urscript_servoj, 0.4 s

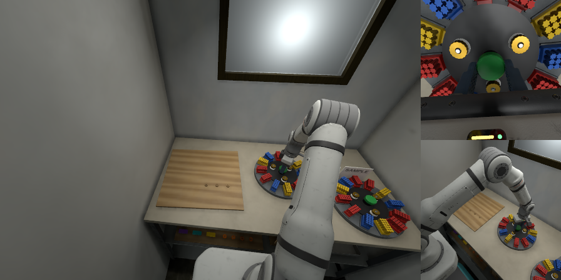R joints 19 51 91 0 37 101, 619 -191 68, 0 0 -100, -87 50 0, 43. Torso joints 589. Base. Camera 6 159 807, 73 7 -67, 10 -99 0
servoj([0.3316, 0.8924, 1.5939, 0.0063, 0.6534, 1.7581])
rq_move(156)
set_torso([0.589])
set_base([0.000, 0.000, 0.0000])

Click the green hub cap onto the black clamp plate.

servoj([0.3323, 0.9151, 1.5868, 0.0058, 0.6423, 1.7578])
rq_move(179)
